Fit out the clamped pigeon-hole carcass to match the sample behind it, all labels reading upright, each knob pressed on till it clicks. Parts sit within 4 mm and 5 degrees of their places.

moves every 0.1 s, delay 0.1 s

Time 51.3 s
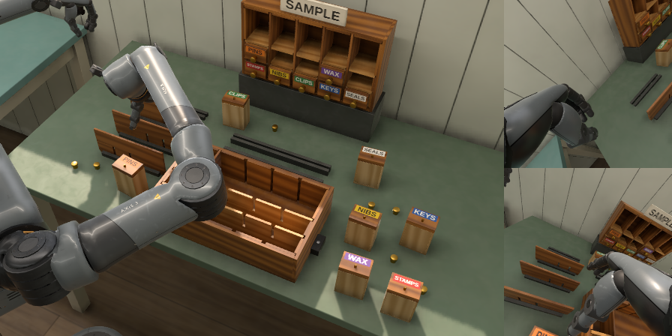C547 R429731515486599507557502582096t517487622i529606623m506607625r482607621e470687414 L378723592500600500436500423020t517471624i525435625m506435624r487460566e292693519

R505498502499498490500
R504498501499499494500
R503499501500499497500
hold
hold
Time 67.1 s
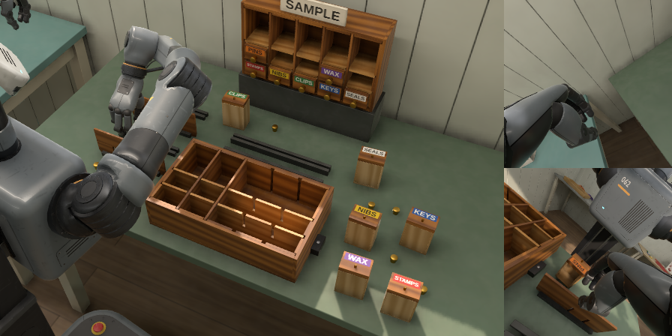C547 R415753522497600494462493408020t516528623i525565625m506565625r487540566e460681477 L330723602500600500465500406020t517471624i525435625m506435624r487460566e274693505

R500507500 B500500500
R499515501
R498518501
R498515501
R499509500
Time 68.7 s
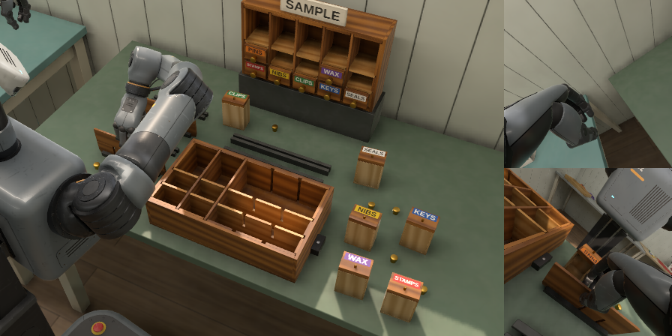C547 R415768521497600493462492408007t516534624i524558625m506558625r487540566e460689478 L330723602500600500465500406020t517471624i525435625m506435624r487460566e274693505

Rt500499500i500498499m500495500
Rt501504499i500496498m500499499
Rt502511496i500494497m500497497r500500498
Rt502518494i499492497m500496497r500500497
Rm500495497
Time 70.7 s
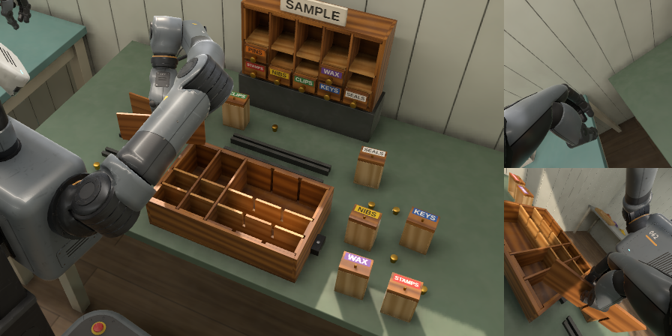C547 R445740513499600493499493400001t516537623i524554625m506554624r487542557e472670464 L330723602500600500465500406020t517471624i525435625m506435624r487460566e274693505

R553500485499481499500
R550500483500481499500
R547501482500480499500
R543501479500480499500
R540500476499481499500
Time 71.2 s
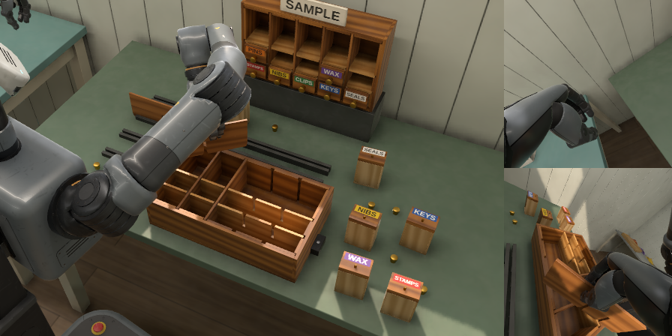C547 R472740505501600493534493406001t516537623i524554625m506554624r487542557e481666452 L330723602500600500465500406020t517471624i525435625m506435624r487460566e274693505

R536500473499481499500e512489466
R533501471500480499500e511489463
R531501470500480500500e511492460
R531500470499481500500e510495458
R532500470499481500500e509498455
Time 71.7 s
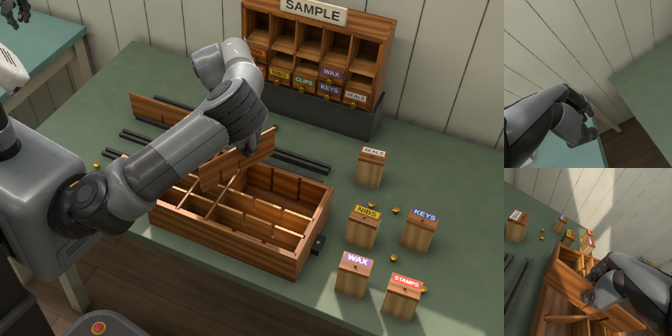C547 R492740491504600494566493425001t516537623i524554625m506554624r487542557e487661433 L330723602500600500465500406020t517471624i525435625m506435624r487460566e274693505

R532500470500481500500e507501452
R531500470500481500500
R529500471500482499500t502515495m500495498r500501499
R523500477500486499500
R516501484499490500500
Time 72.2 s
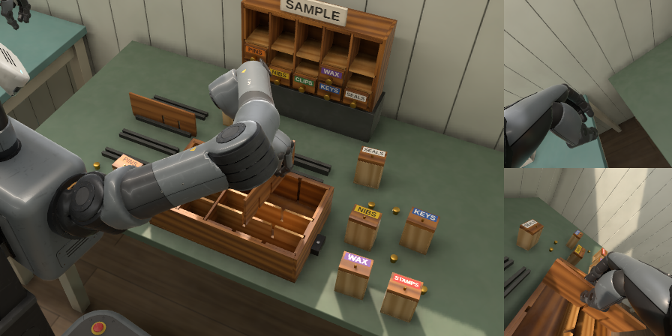C547 R509740475506600496588493453001t516537623i524554625m506555624r487542557e491662406 L330723602500600500465500406020t517471624i525435625m506435624r487460566e274693505

R508501492499495500500
hold
hold
hold
R501504500499502499500
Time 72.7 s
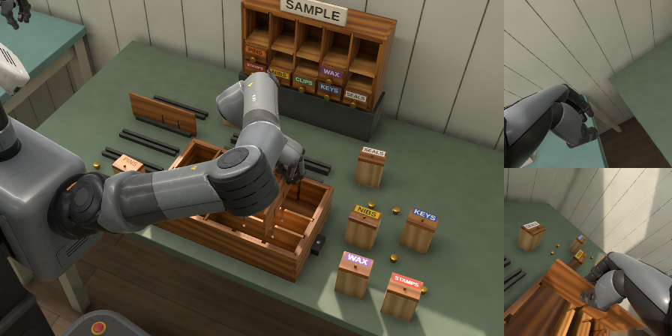C547 R513741471506600496592493461001t516537623i524554625m506555624r486543556e491665398 L330723602500600500465500406020t517471624i525435625m506435624r487460566e274693505

R503508500499503499500
R503510500499503500500
R502509500499503500500
R501508500
R500507500
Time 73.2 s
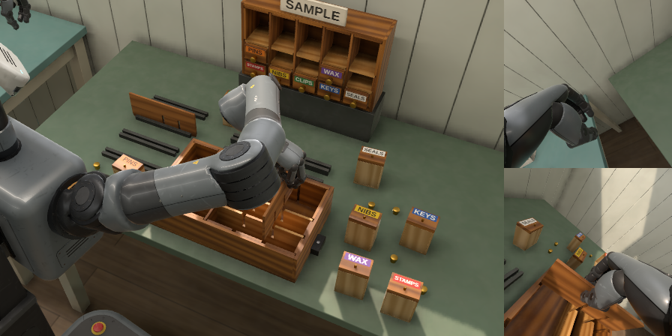C547 R514745471507600494590491457001t516537623i524554625m506555624r486543556e492665402 L330723602500600500465500406020t517471624i525435625m506435624r487460566e274693505

R500507500
R500507499e503506500
R500504499
hold
hold
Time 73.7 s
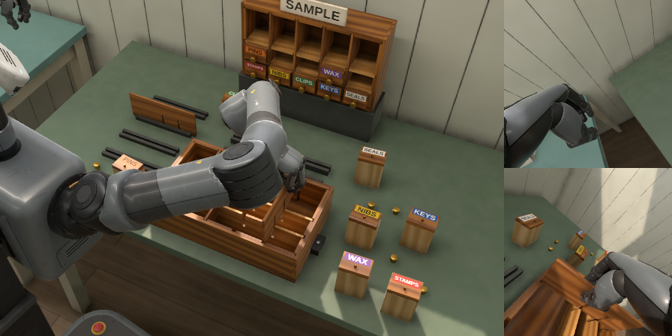C547 R514748471507600494590491457001t516537623i524554625m506555624r486543556e493667403 L330723602500600500465500406020t517471624i525435625m506435624r487460566e274693505

hold
hold
R500507500
R500515500500499501500
R500521500
R500524500
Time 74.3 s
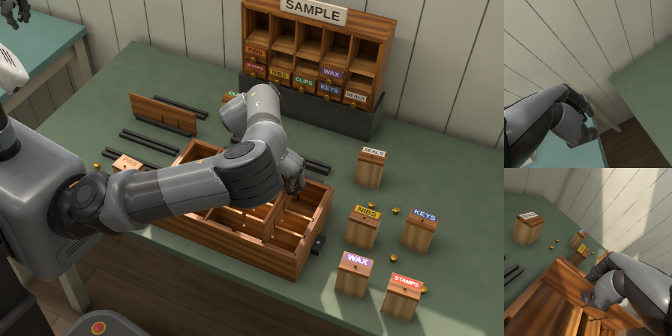C547 R514751471506600494590492457001t516537623i524554625m506555624r486543556e493667404 L330723602500600500465500406020t517471624i525435625m506435624r487460566e274693505

R500526500e506512509
R500526500e506513509
R501523499
R501518499t502511496i499493497m500495498
R500512499t501504499i500498499m500499499
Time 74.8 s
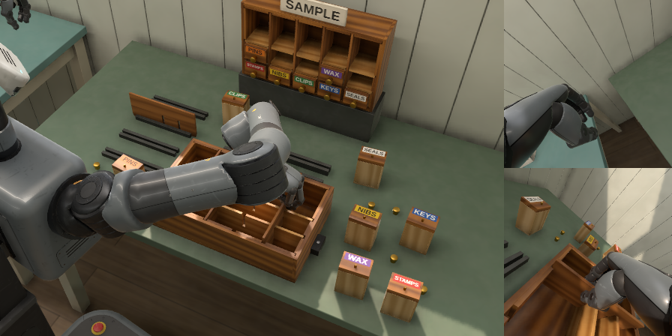C547 R514765471506600494590493457001t516537623i524554625m506555624r486543556e496672409 L330723602500600500465500406020t517471624i525435625m506435624r487460566e274693505

R500507499t500499500i500501500m500501500
R500503500t500499500i500502500m500502500
Rt500499500i500502500m500502500
Rt500498500i500502500m500503500
Rt500495500i501507500m500506500r500499502
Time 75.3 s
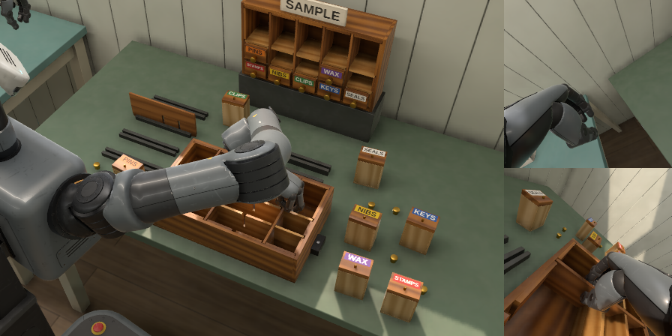C547 R514769471506600494590493457005t516535624i524556625m506557625r486543556e496673411 L330723602500600500465500406020t517471624i525435625m506435624r487460566e274693505

Rt501492500i501509500m500508500r500499505
Rt501495500m500506500r500499505
Ri500504500r500499505
R500498500r500499505
R500488500r500499505
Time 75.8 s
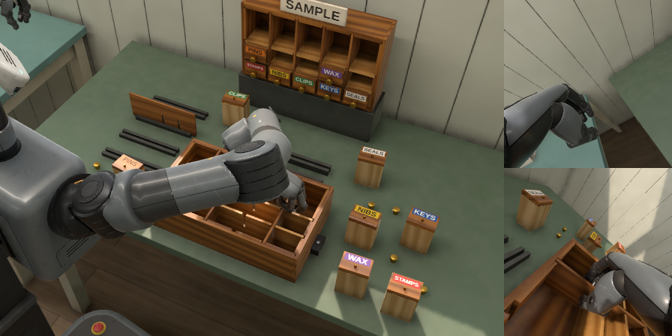C547 R514769471506600494590493458020t517528624i525565625m506565625r487542561e496673411 L330723602500600500465500406020t517471624i525435625m506435624r487460566e274693505

R499476501
R496462503500499500500
R492455508500496500500
R481463520500491500500
R471478531500486500500
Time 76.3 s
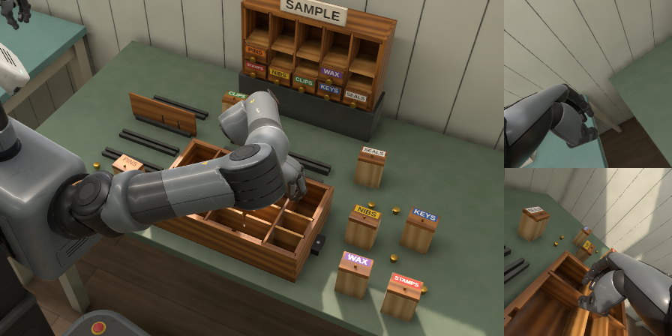C547 R513756472506600495591492459021t517528624i525565625m506565625r487541566e494670405 L330723602500600500465500406020t517471624i525435625m506435624r487460566e274693505

R465491538500483500500e496488528
R463497540500481501500e495488533
R463499540500481501500
R463499539501482500500
R463500539501482500500
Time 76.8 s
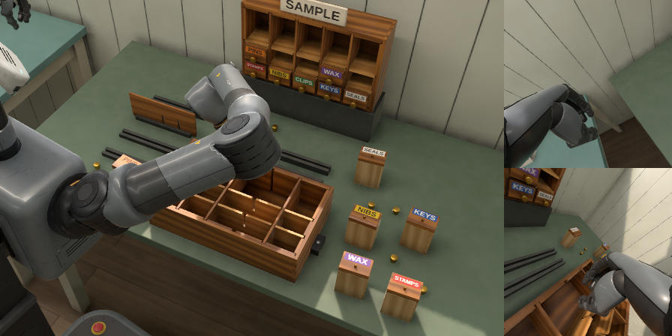C547 R496748489507600496599493487021t517528624i525565625m506565625r487541566e492664419 L330723602500600500465500406020t517471624i525435625m506435624r487460566e274693505

R463500540501481501500
R463500540501481501500
R463499539501481500500
R463499539501481500500e486498530
R463500539501482501500e485498529
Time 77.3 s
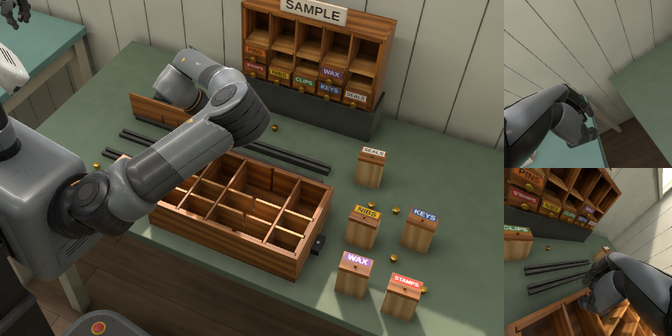C547 R474748513508600499597493525021t517528624i525565625m506565625r487541566e488663437 L330723602500600500466500406020t517471624i525435625m506435624r487460566e274693505

R463499539501482501500
R464500539501481500500
R464503539501481500500
R464505539501481501500
R464508539501482501500
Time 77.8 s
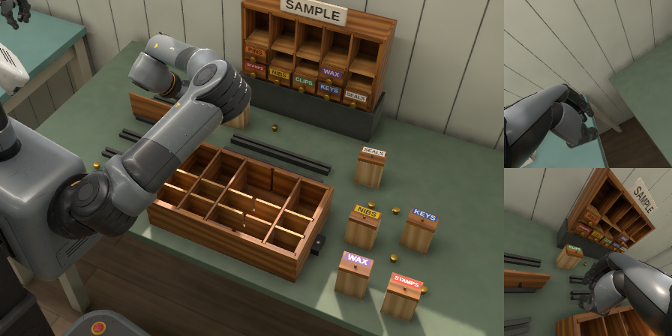C547 R455748531507600502584493553021t517528624i525565625m506565625r487541566e479664453 L330723602500600500465500406020t517471624i525435625m506435624r487460566e274693505

R465511539501482500500
R466514538501482500500
R466515538501482500500
R467516537502482501500
R469516535502483501500
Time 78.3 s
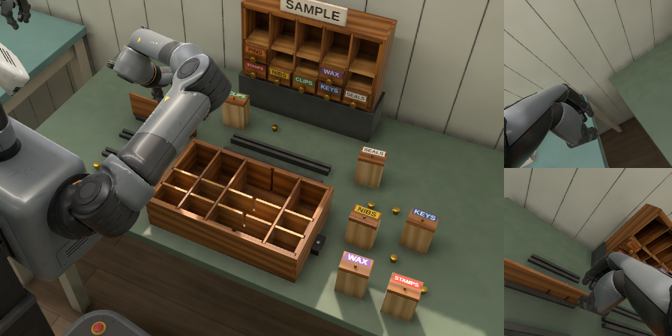C547 R435754552505600504562494578021t517528624i525565625m506565625r487541566e469673468 L330723602500600500465500406020t517471624i525435625m506435624r487460566e274693505

R475512528501486500500
R483508520501490500500
R492504511
hold
hold
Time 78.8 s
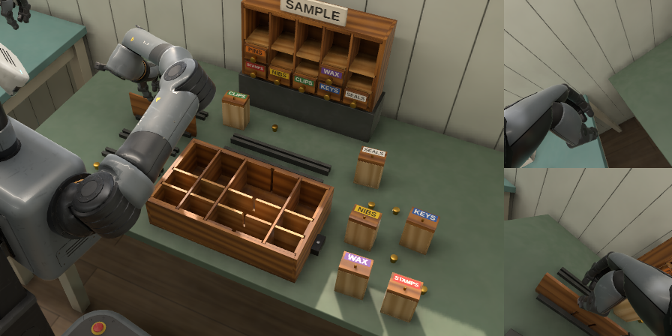C547 R421761567503600505540494591021t517528624i525565625m506565625r487541566e462681476 L330723602500600500466500406020t517471624i525435625m506435624r487460566e274693505

hold
hold
hold
R499499496502499499500
R497498493503498499500
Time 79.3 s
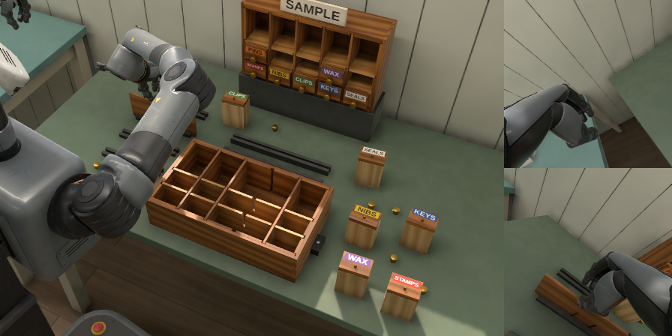C547 R421760567503600506540493591021t517528624i525565625m506565625r487541566e462681476 L330723602500600500465500406020t517471624i525435625m506435624r487460566e274693505

R497497492503498499500
R498497493503499498500
R499498496
R499499498501500500500
hold
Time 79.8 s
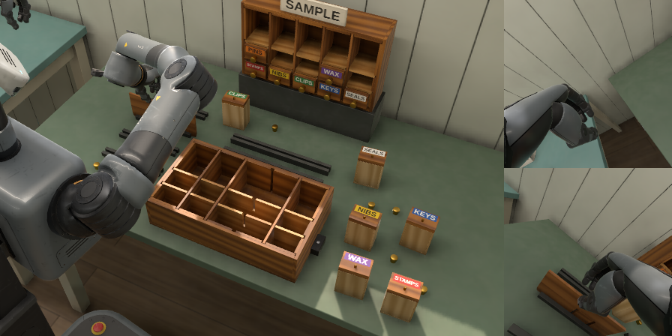C547 R420759564505599511538488592021t517528624i525565625m506565625r487541566e463678474 L330723602500600500465500406020t517471624i525435625m506435624r487460566e274693505

R500500500
R500501500t500503500i500496500m500497500
R499508500t500505500i499494500m500495500
R499516500i499494500m500495500
R500521501t500505500i499493500m500495500
R501520501t500504500i499493500m500495500
